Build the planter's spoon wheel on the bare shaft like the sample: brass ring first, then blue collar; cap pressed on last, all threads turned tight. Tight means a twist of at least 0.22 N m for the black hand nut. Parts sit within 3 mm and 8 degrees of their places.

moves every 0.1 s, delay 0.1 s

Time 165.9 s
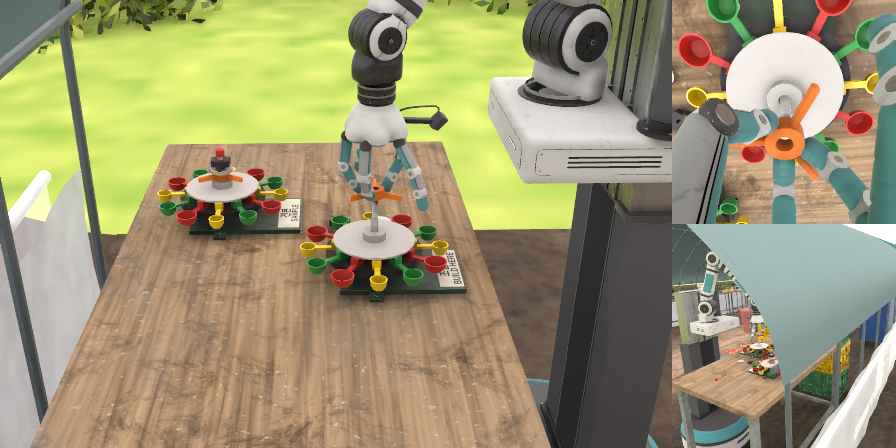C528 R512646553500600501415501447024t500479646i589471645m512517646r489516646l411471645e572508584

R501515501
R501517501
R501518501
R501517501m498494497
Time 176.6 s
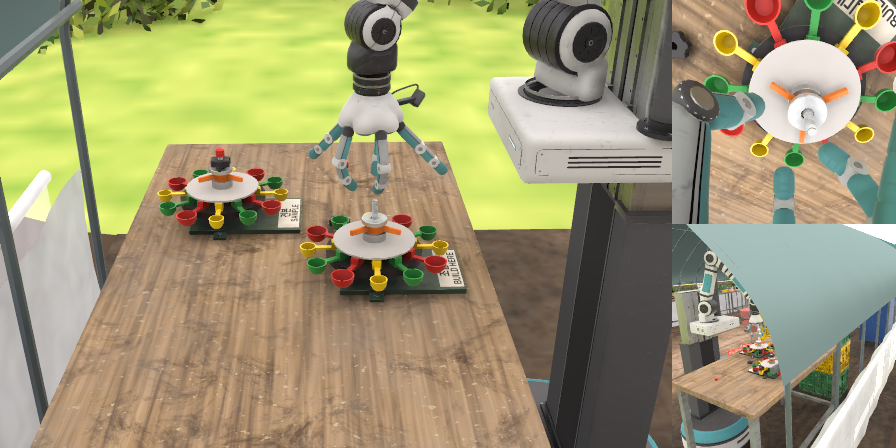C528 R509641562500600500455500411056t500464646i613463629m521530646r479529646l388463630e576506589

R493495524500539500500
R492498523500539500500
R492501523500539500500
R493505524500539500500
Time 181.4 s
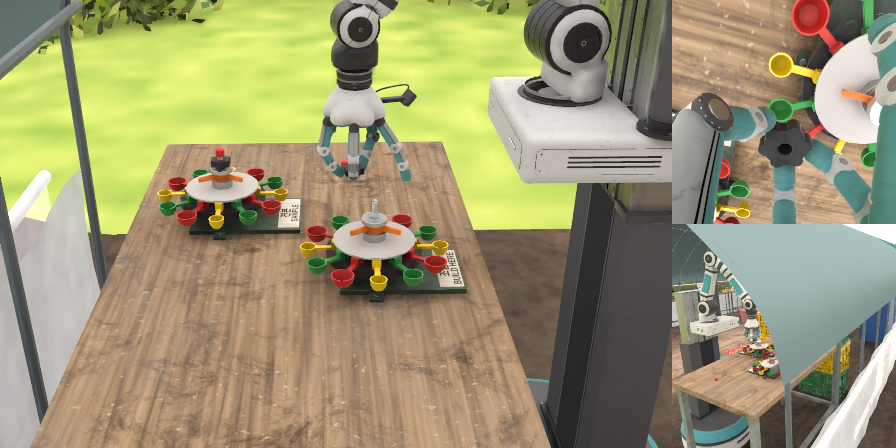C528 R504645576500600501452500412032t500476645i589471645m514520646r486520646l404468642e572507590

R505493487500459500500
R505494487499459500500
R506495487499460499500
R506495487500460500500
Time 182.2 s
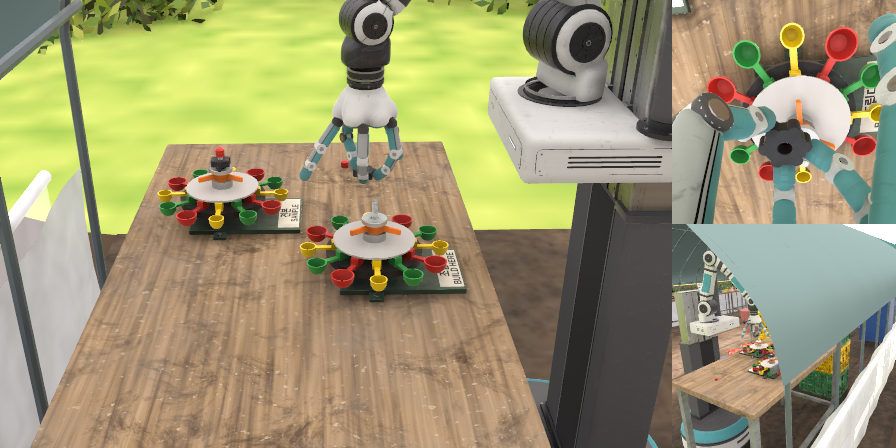C528 R509642564500600501564501423032t500476645i589471645m514520646r486520646l404468642e576506588

R506499487500460500500
R506501487500460500500
R506502487499460500500
R505503488499461500500
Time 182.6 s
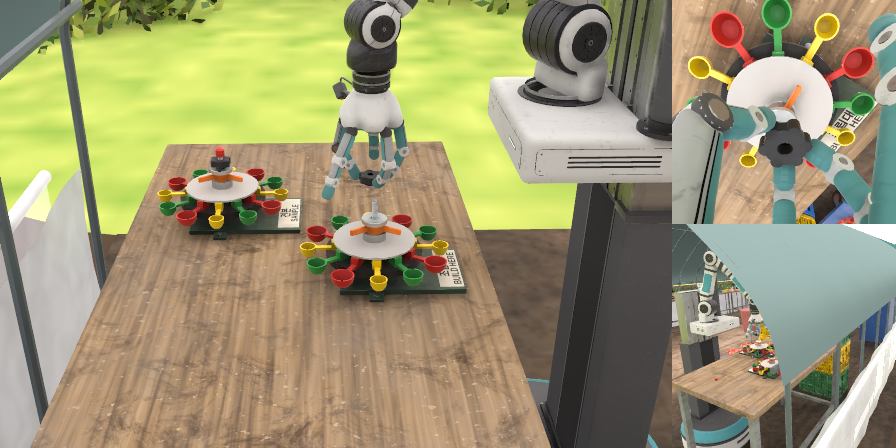C528 R511642558500600500596500472032t500476645i589471645m514520646r486520646l404468642e576506587

R505504489500465500500m496489495r504488495
R504503492500474500500
R503502495499483500500
R502500498499492500500
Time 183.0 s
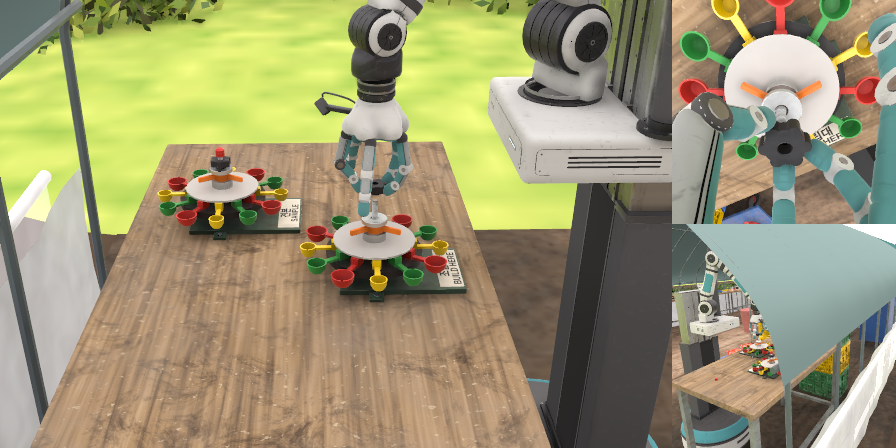C528 R512644553500600500599500517032t500476646i589471645m514519646r486519646l404468642e574507585

hold
hold
R500499501500500500500
hold
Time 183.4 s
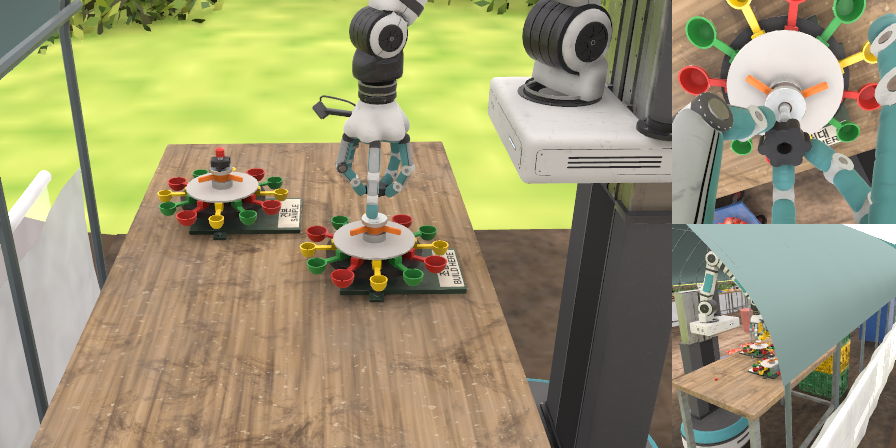C528 R512644553500600500598500522032t500476646i589471645m514519646r486519646l404468642e574507585

R500500502
R500502502
R499503502
R500504501
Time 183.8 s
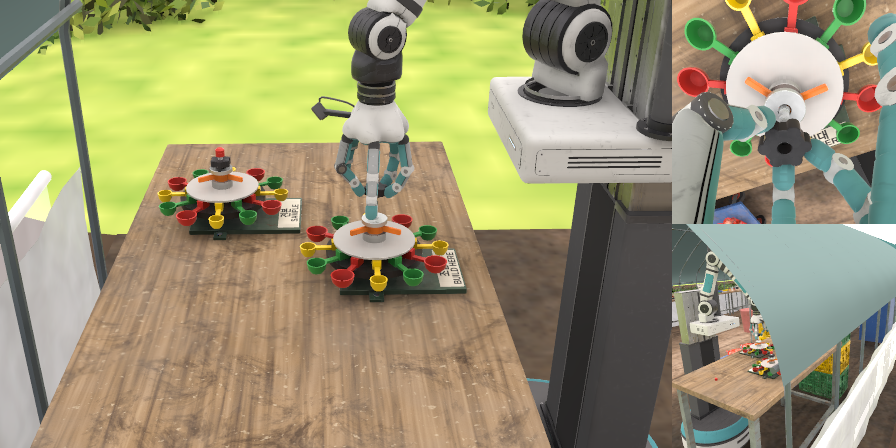C528 R512645553500600500598500522032t500476646i589471645m514519646r486519646l404468642e573507585

R500504501
R501504501
R501504501
R501505501
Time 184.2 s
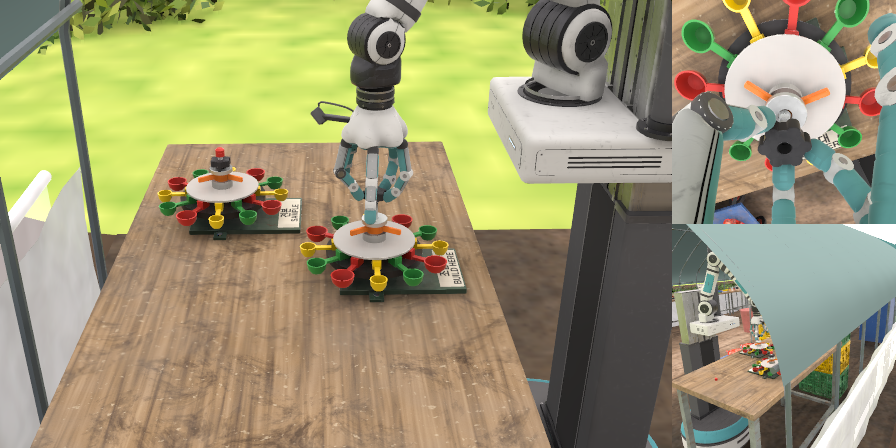C528 R512647553500600500598500522032t500476646i589471645m514519646r486519646l404468642e572508584

R500505501
R500504501
R501504501500500501500
R501504501m497489495r504489495
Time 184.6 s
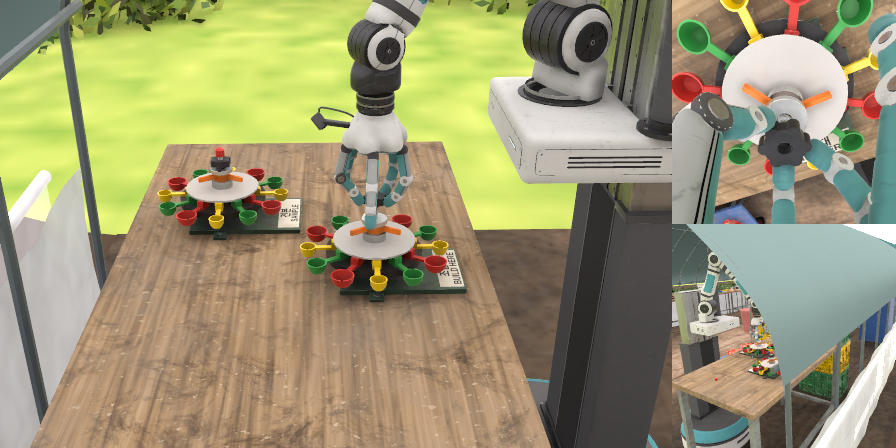C528 R512649553500600500598500522032t500476646i589471645m514519646r486519646l404468642e570508583

R500505501
R500505501
R500504501
R500504501
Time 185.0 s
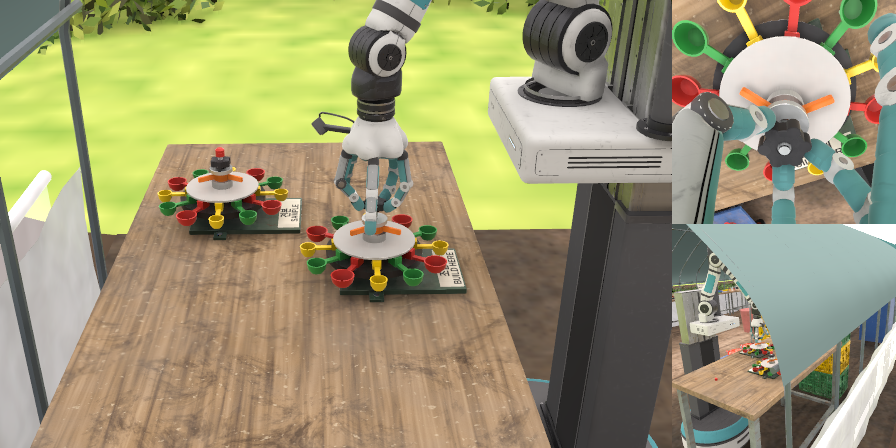C528 R512651553500600500598500522032t500476646i589471645m514519646r486519646l404468642e569509582

R500504501
R500505501
R500504501
hold
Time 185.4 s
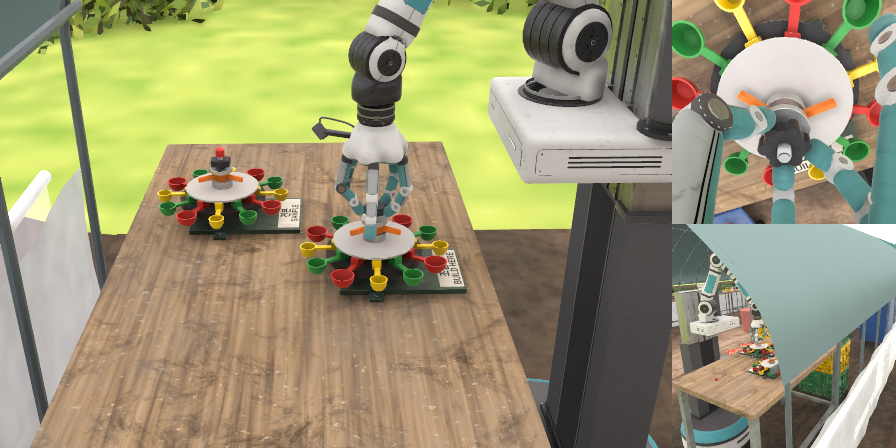C528 R512653553500600500598500522032t500476645i589471645m514519646r486519646l404468642e567509581

R500500501
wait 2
R500500501500522500500
R500500501500544500500
R500500501500553500500
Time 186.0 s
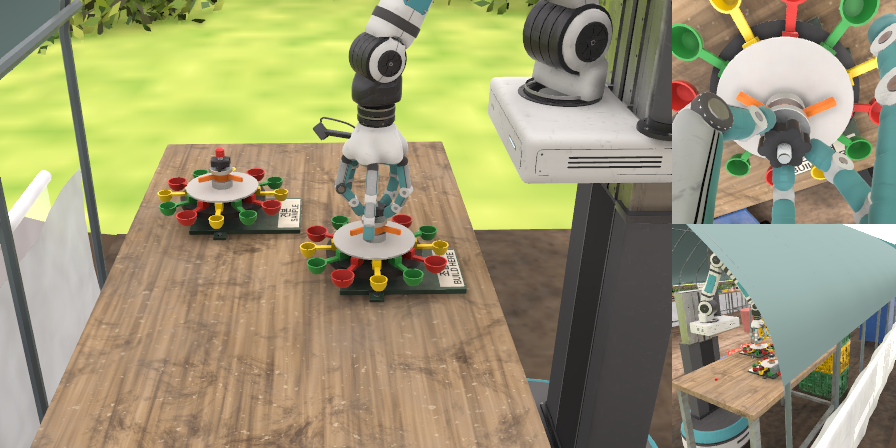C528 R512653553500600500600500501032t500476645i589471645m514519646r486519646l404468642e567509581

R500500501500554500500
R500500501500554500500
R500500501500554500500
R500500501500554500500r502487494
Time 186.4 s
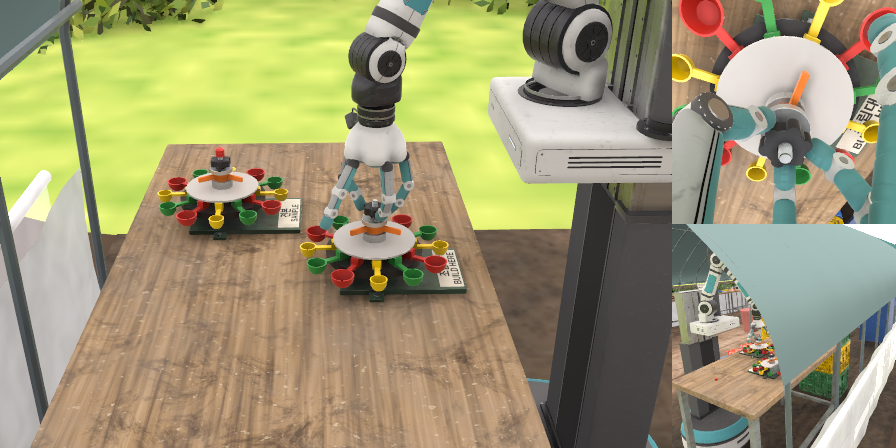C528 R512653553500600500572500430032t500476645i589471645m515519646r487520646l404468642e567509581

R500500501500554500500
R500500501500554500500
R500500501500554500500
R500500501500554500500
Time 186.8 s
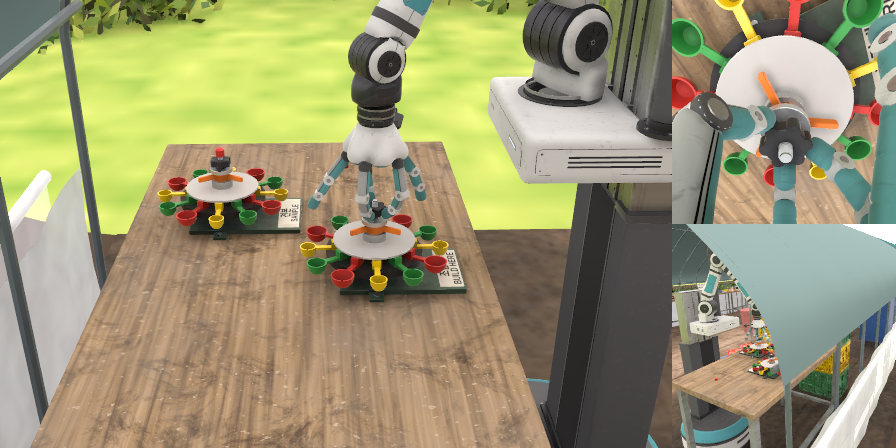C528 R512653553500600500502500400031t500476646i589471645m515518646r487519645l404468642e567510581

R500500501500554500500m495491495r501488495
R500500501500554500500
R499500501500554500500
R499500501500554501500
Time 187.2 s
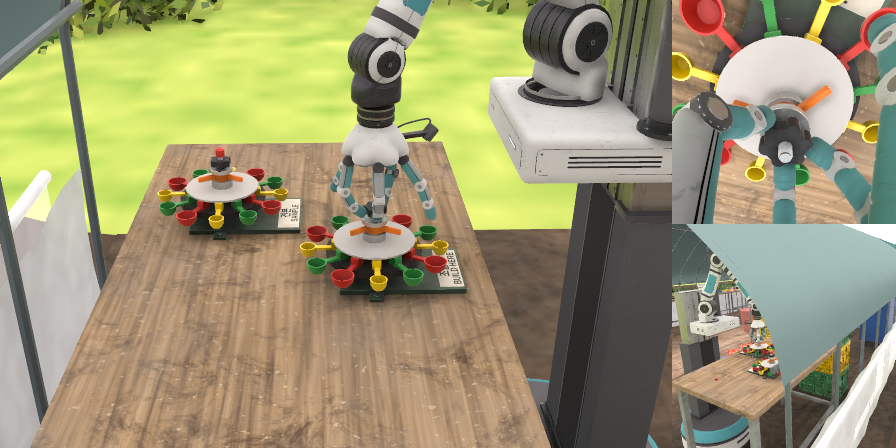C528 R512653553501600501431501428031t500475646i589471645m515518645r487519645l404468642e566510581

R499500501500554501500m495493496
R499500501500554500500
R499500501499554500500
R499500501499554501500
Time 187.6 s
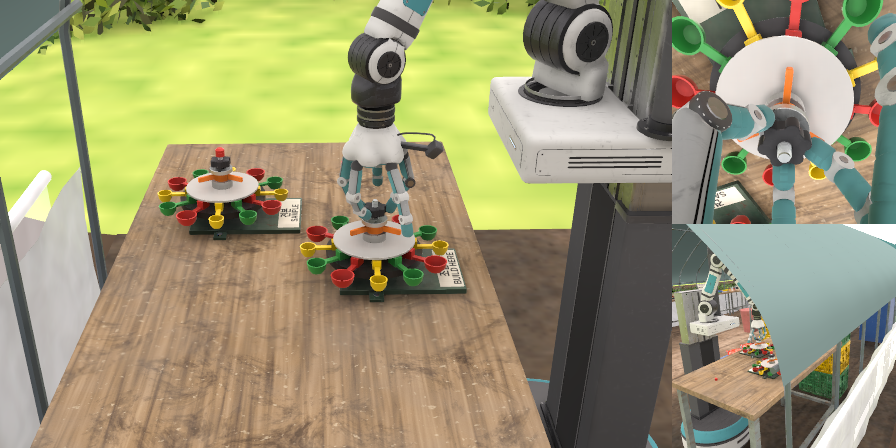C528 R512653553501600501400501497031t500475646i589471645m515518645r486518645l404468642e566510581

R499500501500554501500
R499500501500554500500
R499500501500555500500
R500500502500555500500
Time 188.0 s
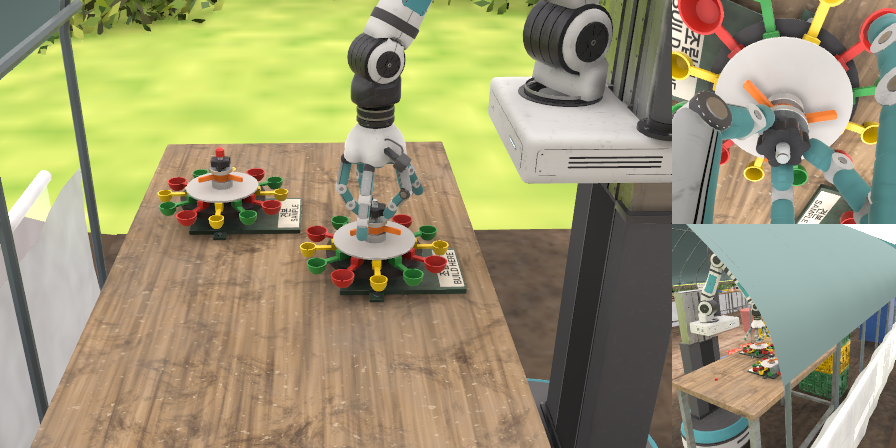C528 R512654553501600500427501569031t500475646i589471645m513518645r485517645l404468642e566510581

R500500502500554501500
R500500502500554501500t500515493m498492497r503490496
R500500501500554500500
R500500501500554500500
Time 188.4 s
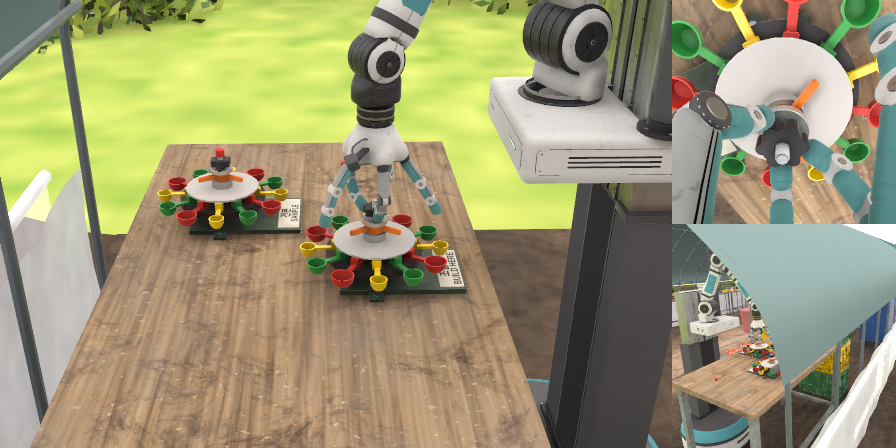C528 R512654553500600499498501600031t500475646i589471645m513519645r484518646l404468642e567510581

R500500501500554500500
R500500501500553500500
R500500501500540500500m499491496r505489495
R500500501501519500500
